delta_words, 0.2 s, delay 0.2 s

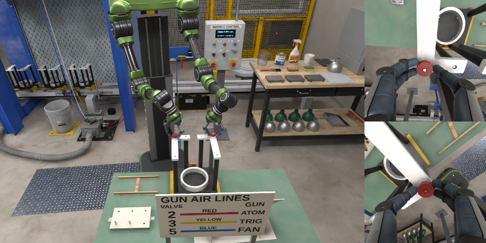R -59 879 1155, -1 100 0, -86 -1 51, 29, tips 0 -24 145, 12 21 146, -12 23 146. L 165 879 1163, 0 100 0, -100 0 1, 28, tips 0 23 145, 12 -22 146, -12 -23 146. Base. Camera 1221, -1 56 83, 100 2 0

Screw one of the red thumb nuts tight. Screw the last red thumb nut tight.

R away 1 ccw 58 open 3t500499500i500503500m500501500 L right 0 ccw 57 open 1t500500500i500500500m500500500 B500500500
